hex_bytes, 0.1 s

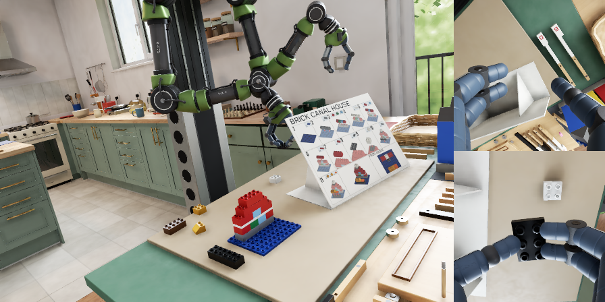R 156 318 1152, 0 100 1, -76 -1 65, 18, tips 0 -17 129, 12 18 130, -12 18 131. L 443 90 1368, 0 100 0, 100 0 5, 46, tips 0 32 146, 12 -30 146, -12 -31 147. Base. Camera 467, -4 25 97, 99 17 0

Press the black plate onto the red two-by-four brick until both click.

8CB7D47CE7FB8028E1F9A800800800800800800800800800800800800800800800A39800800800800800800800800800800800800
